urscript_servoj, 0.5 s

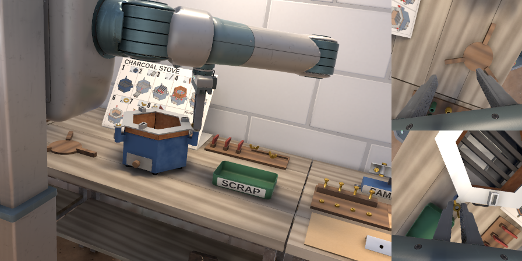R joints 83 50 -93 128 -98 87 -41, 473 -223 167, 0 0 -100, 87 49 0, 15. L joints 104 54 -116 132 -93 74 17, 454 260 187, 0 0 -100, -87 -50 0, 82. Torso joints 753. Base. Camera -647 -620 589, 88 31 -35, 37 -92 11
servoj([1.4534, 0.8678, -1.6147, 2.2328, -1.7182, 1.5145, -0.7106]) # right
rq_move(225) # right
servoj([1.8176, 0.9353, -2.0187, 2.2997, -1.6314, 1.2875, 0.2881]) # left
rq_move(93) # left
set_torso([0.753])
set_base([0.000, 0.000, 0.0000])

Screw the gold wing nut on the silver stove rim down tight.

servoj([1.4236, 0.8674, -1.5742, 2.2308, -1.7189, 1.5402, 0.1533]) # right
rq_move(227) # right
servoj([1.8189, 0.9358, -2.0182, 2.3009, -1.6304, 1.2883, 0.2886]) # left
